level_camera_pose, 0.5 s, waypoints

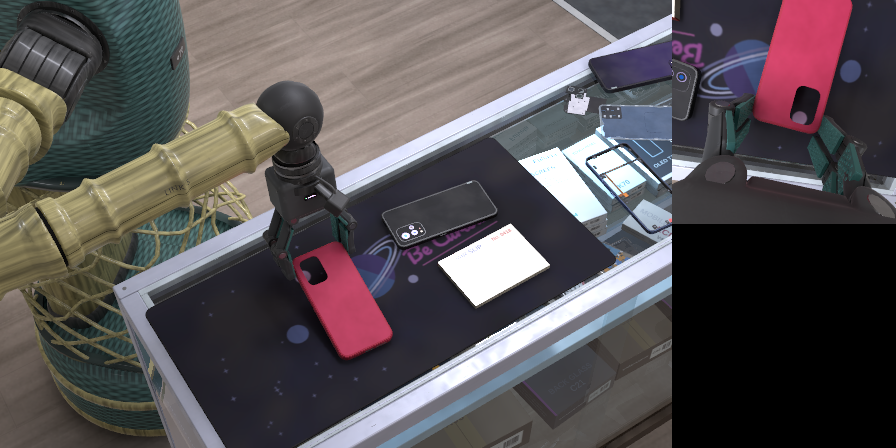R -96 1155 913, 6 99 -15, -89 -1 -45, 79. Camera 2146, -4 77 64, 100 6 0
R476789478506599485411499455079

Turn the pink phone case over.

R475795479499600500411499454073
